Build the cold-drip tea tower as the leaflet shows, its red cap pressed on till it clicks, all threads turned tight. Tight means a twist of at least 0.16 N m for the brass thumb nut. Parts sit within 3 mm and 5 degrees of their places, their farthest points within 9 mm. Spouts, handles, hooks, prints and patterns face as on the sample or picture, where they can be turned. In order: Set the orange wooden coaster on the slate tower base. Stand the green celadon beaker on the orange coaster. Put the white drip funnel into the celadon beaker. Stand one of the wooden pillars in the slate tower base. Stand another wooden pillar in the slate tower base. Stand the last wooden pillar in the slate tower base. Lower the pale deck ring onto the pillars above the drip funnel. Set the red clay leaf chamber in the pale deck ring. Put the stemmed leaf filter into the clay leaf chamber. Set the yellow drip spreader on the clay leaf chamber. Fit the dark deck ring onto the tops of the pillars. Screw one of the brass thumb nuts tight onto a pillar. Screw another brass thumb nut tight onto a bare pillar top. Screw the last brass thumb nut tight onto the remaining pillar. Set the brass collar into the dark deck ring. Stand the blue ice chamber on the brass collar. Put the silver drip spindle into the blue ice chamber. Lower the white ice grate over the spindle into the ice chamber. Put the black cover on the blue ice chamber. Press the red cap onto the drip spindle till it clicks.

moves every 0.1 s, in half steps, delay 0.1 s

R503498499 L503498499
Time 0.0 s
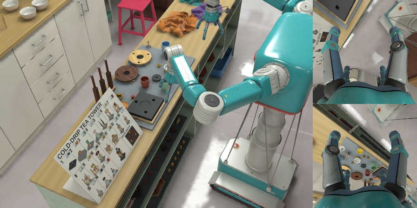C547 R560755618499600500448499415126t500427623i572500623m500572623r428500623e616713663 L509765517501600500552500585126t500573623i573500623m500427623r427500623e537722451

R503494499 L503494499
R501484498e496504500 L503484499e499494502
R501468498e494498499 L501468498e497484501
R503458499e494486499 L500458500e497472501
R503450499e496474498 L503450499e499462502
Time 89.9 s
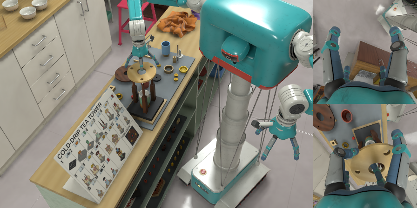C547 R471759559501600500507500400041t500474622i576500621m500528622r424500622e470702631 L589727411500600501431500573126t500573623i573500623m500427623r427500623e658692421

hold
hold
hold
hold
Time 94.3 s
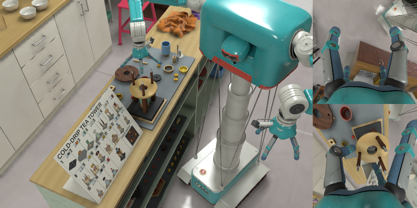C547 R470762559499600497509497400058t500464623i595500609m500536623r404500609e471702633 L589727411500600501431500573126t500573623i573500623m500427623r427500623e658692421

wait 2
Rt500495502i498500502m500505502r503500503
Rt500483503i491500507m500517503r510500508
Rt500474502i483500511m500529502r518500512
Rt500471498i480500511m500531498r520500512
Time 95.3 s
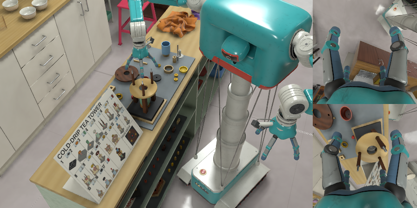C547 R470762559499600497508497400126t500429624i574500623m500572623r426500623e471702633 L589727411500600501431500573126t500573623i573500623m500427623r427500623e658692421

R500498504t500504500i495500500m500496500r505500500
R500504524500498500500t500513500i487500500m500488500r513500500
R499514548500496500500
R499526574500494500500t500510500i489500500m500490500r511500500
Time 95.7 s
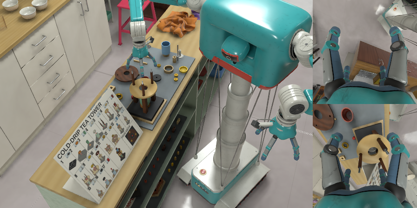C547 R470763562499600497509497400116t500435624i565500624m500565624r435500624e471701635 L589727411500600501431500573126t500573623i573500623m500427623r427500623e658692421

R500536591503492499500t500506500i489500500m500490500r511500500
R499552593503492499500t500505500i489500500m500489500r512500500
R499566582502494501500t500505500i489500500m500489500r511500500
R500582565500496500500t500505500i489500500m500489500r511500500
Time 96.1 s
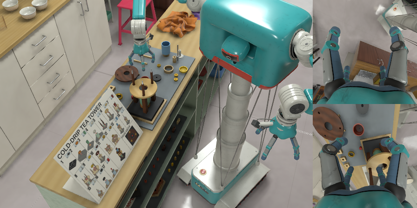C547 R470773580500600498515498401096t500444624i552500624m500553624r448500623e479692646 L589727411500600501431500573126t500573623i573500623m500427623r427500623e658692421

R500594546500496500500t500507500i489500500m500489500r511500500
R500602526t500508500i495500500m500490500r505500500
R499600513t500509500i495500500m500495500r505500500
R500582504502500501500t500509500m500497500r503500500
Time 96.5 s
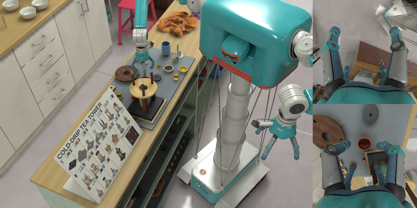C547 R469794589500600498517498401076t500452624i542500624m500541624r458500623e481698649 L589727411500600501431500573126t500573623i573500623m500427623r427500623e658692421

R502560501t500497500m500497500
R502530501t500507499i484500497m500485497r515500497
Rt500504500i499500500m500499500r501500500
Rt500510499i490500498m500491498r510500498
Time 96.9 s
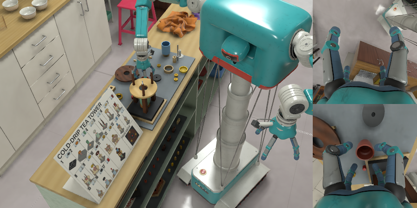C547 R469805589500600499517499401063t500458623i534500623m500534623r466500622e480709647 L589727411500600501431500573126t500573623i573500623m500427623r427500623e658692421

Rt500501500i506500501m500506501r494500501
hold
hold
hold
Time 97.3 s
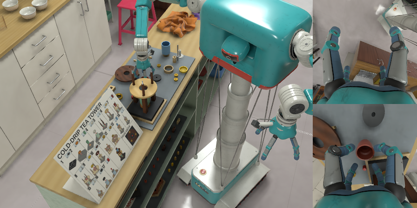C547 R469805589499600499517499401062t500462623i537500623m500537623r463500623e480709647 L589727411500600501431500573126t500573623i573500623m500427623r427500623e658692421

Ri502500500m500502500
R500498500
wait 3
R502512501
R502528501
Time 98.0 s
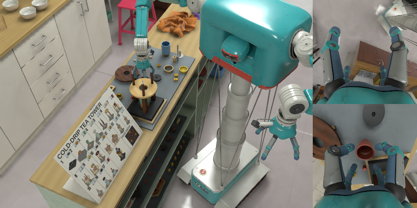C547 R469805589499600499517499401065t500461623i539500623m500539623r461500623e480709647 L589727411500600501431500573126t500573623i573500623m500427623r427500623e658692421

R504532502
R502528501
R502516501e497512492
hold
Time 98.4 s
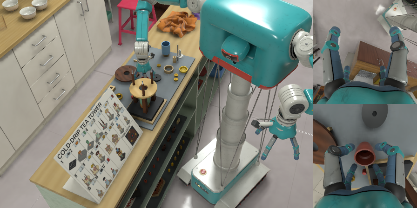C547 R469811589499600499517499401065t500461623i539500623m500539623r461500623e481714646 L589727411500600501431500573126t500573623i573500623m500427623r427500623e658692421

R500498500
hold
Rt500504500i496500500m500496500r504500500
Rt500505500i495500500m500495500r505500500
Rt500505500i495500500m500495500r505500500
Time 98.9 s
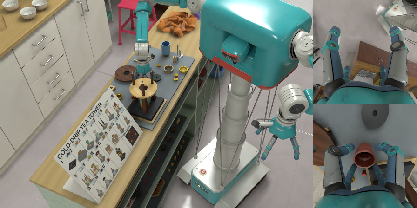C547 R469812589499600499517499401064t500462623i539500623m500539623r462500623e480715646 L589727411500600501431500573126t500573623i573500623m500427623r427500623e658692421

Rt500505500i494500500m500495500r505500500
Rt500505500i494500500m500495500r505500500
Rt500505500i494500500m500494500r505500500
Rt500505500i494500500m500494500r505500500
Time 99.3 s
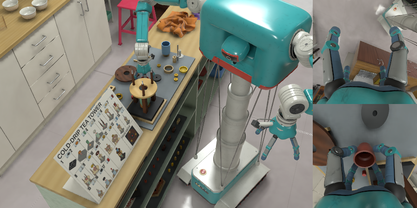C547 R469812589499600499517499401051t500468623i532500623m500533623r468500623e480715646 L589727411500600501431500573126t500573623i573500623m500427623r427500623e658692421

Rt500501500i499500500m500497500r501500500
Rt500507498i490500497m500490497r510500497
Rt500513495i481500492m500481492r519500493
R500494500t500519492i474500488m500474488r526500489
R500476500
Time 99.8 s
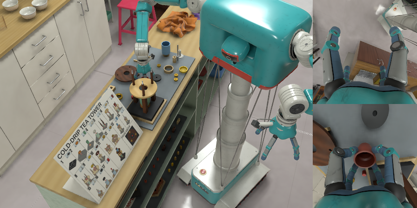C547 R469812589499600499517499401045t500471623i529500623m500529623r470500623e480715646 L589727411500600501431500573126t500573623i573500623m500427623r427500623e658692421

R500454500t500517493
R502428501
R503406499
R502396496
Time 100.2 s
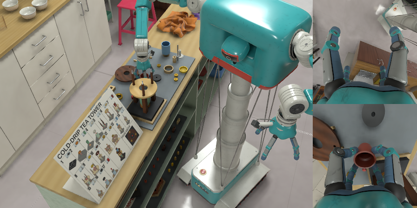C547 R469803589499600499517499401044t500471623i529500623m500529623r471500623e480708647 L589727411500600501431500573126t500573623i573500623m500427623r427500623e658692421

R502396490498498499500
R500400474498496499500
R501406457501496498500
R502416440501494498500
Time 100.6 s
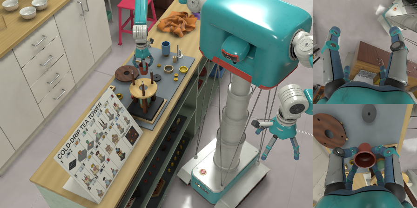C547 R470782586499600498518498402044t500471623i529500623m500529623r471500623e481692649 L589727411500600501431500573126t500573623i573500623m500427623r427500623e658692421

R503426427500490500500
R502434418500490500500
R503440416500490500500
R502442414498490499500
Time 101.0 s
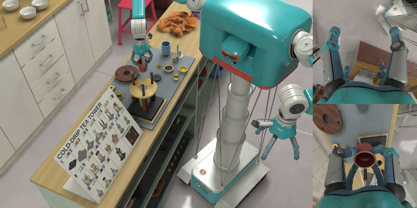C547 R470766572500600499524499403044t500471623i529500623m500529623r471500623e476695642 L589727411500600501431500573126t500573623i573500623m500427623r427500623e658692421

R502446414498490499500
R503474416500490500500
R504508425500492500500
R505532454500494500500
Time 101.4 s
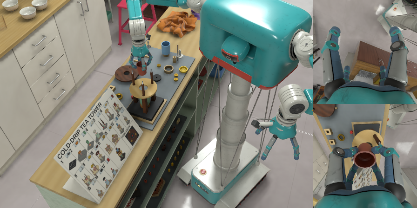C547 R471756553500600499531499405044t500471623i529500623m500529623r471500623e468704626 L589727411500600501431500573126t500573623i573500623m500427623r427500623e658692421

R503540484
R502526501
R503508503
hold
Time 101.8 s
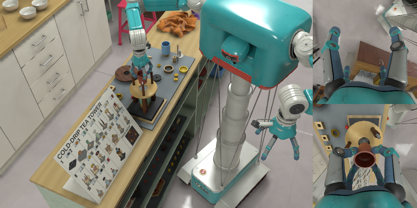C547 R471763547500600499534499406044t500471623i529500623m500529623r471500623e466710620 L589727411500600501431500573126t500573623i573500623m500427623r427500623e658692421

hold
hold
hold
hold
R498508504499500502500
